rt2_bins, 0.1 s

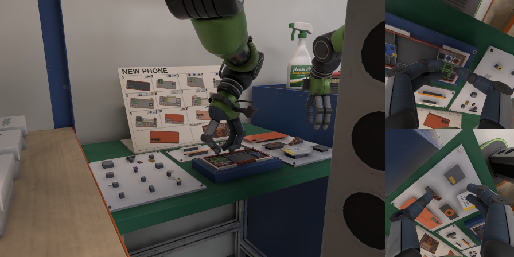R 298 -292 86, 0 0 -100, -87 50 0, 65, tips 0 -42 146, 12 40 147, -12 40 147. L 283 57 49, 0 4 -100, -26 97 4, 22, tips 0 20 129, 12 -19 131, -12 -19 131. Base. Camera -282 428 271, 87 -44 -23, -46 -89 -2

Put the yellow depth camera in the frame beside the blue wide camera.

0 128 128 128 128 128 128 123 128 128 128 128 128 128 128 128 128 127 141 128 130 131 127 216 128 128 128 128 128 128 128 128 128 128 128 128
